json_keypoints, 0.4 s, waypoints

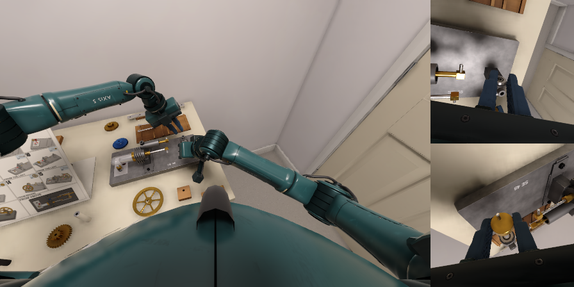R 461 100 81, 43 46 -77, -31 88 36, 31. L 554 145 112, 11 -33 -94, 30 -89 34, 15. Base. Head 0 50. Camera 106 0 562, 64 0 -77, 0 -100 0
{"right": {"points": [408.5, 44.6, 173.9, 468.5, 77.9, 72.3, 452.9, 122.7, 90.4]}, "left": {"points": [541.5, 184.5, 224.4, 559.5, 129.7, 117.8, 548.9, 160.6, 105.8]}, "base": [0.0, 0.0, 0.000], "head": [0.001, 0.874]}

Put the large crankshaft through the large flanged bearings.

{"right": {"points": [410.9, 45.0, 174.1, 466.2, 92.0, 78.0, 460.0, 109.6, 85.1]}, "left": {"points": [542.0, 185.9, 222.0, 559.2, 129.8, 116.0, 548.8, 160.5, 103.7]}, "base": [-0.2, -0.1, 0.000], "head": [0.014, 0.868]}
